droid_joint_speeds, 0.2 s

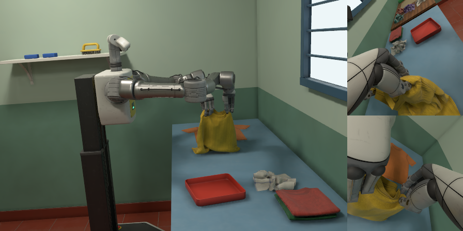R joints 81 39 -68 95 91 -55 -5, 666 35 1049, 0 0 -100, 25 97 0, 3, tips 18 44 132, 25 63 135, 6 64 135, -11 58 131. L joints 63 51 -56 128 72 -65 20, 540 36 1045, 0 0 -100, -37 93 0, 2, tips 17 -43 133, 24 -61 135, 6 -62 135, -11 -57 131. Torso joints 753. Base. Camera 362 -1894 1482, 0 98 -22, 100 -1 -7

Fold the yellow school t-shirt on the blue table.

[-0.21, 0.17, 0.00, 0.11, -0.03, 0.07, -0.15, 1.00, 0.000, 0.000, 0.000, 0.000, 0.000, 0.000, 0.000, 0.000, 0.000, 0.000, 0.000, 0.000, -0.05, -0.31, -0.19, -0.11, -0.35, 0.00, 0.14, 1.00, 0.000, 0.000, 0.000, 0.000, 0.000, 0.000, 0.000, 0.000, 0.000, 0.000, 0.000, 0.000, 0.000, 0.000, 0.000, 0.00]
